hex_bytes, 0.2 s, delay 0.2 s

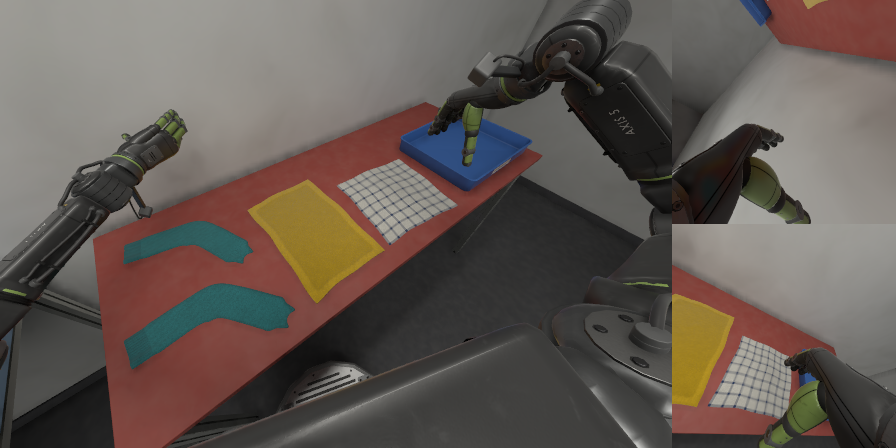R 237 271 430, 0 100 0, -30 0 96, 96, tips 15 -12 123, 21 106 124, 4 106 125, -13 107 122, -28 104 102. L -453 304 538, -53 -8 85, -85 -2 -53, 96, tips 15 12 123, 21 -106 124, 4 -106 125, -13 -107 122, -28 -104 102. Base. Camera 609, 0 78 62, 100 0 0

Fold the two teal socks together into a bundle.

800800800800800800000800800800800800800800800800800800800800800800929ADD914572B45594000800800800800800800800800800800800800800800800800800800
